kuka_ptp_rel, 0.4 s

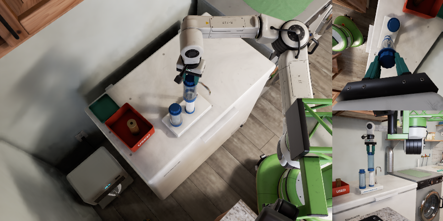R joints 92 107 -84 95 -72 94 -69, 678 -301 1194, 0 0 -100, 96 -29 0, 40. Torso joints 465. Base. Camera 681 264 2204, 8 -39 -92, -100 -5 -7

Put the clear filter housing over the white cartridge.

PTP_REL {A1 0.08, A2 -2.82, A3 -2.09, A4 1.76, A5 -2.93, A6 -2.16, A7 -2.39}
GRIP(30.6)
